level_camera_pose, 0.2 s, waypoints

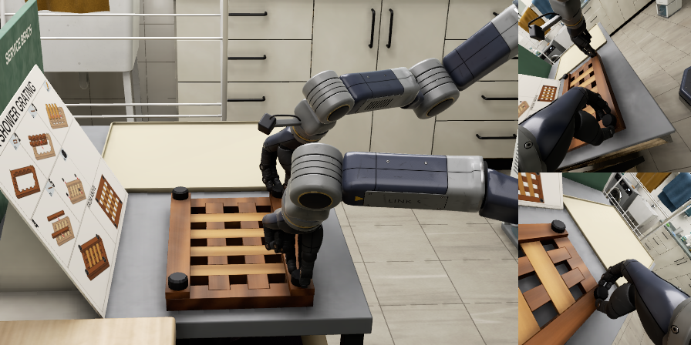R 49 616 1319, 0 100 0, -52 0 85, 24, tips 14 27 124, 24 66 125, 6 67 125, -10 42 56, -22 41 51. L 73 613 1016, 0 100 0, 19 0 -98, 24, tips 16 -27 125, 24 -67 125, 7 -66 126, -10 -42 56, -22 -42 51. Base. Camera 1545, 1 41 91, 100 -2 0
R512654580500600500448500585024t500500500i500500500m500500500r500500500l500500500 L518653504500600500519500402024t500500500i500500500m500500500r500500500l500500500 B500500500

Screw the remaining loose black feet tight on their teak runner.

R512654580500600500455500589028t501498500i500503500m500503500r500499500l500499501 L519653504500600500511500401028t499502500i500497500m500497500r500501500l500500501
